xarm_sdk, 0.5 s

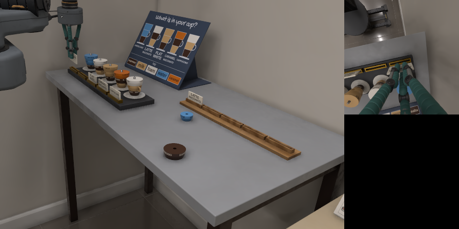R 471 507 93, 0 6 -100, -50 86 5, 10. Base. Camera -19 -889 444, 55 74 -39, 81 -58 5
arm.set_servo_cartesian([470.8, 506.9, 92.9, 177.2, 1.7, -149.8])
arm.set_gripper_position(63)
base.move(0.0, 0.0, 0.0)

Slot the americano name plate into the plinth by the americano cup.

arm.set_servo_cartesian([471.2, 508.0, 74.1, 176.8, 2.1, -149.8])
arm.set_gripper_position(0)
base.move(0.0, -0.1, 0.0)
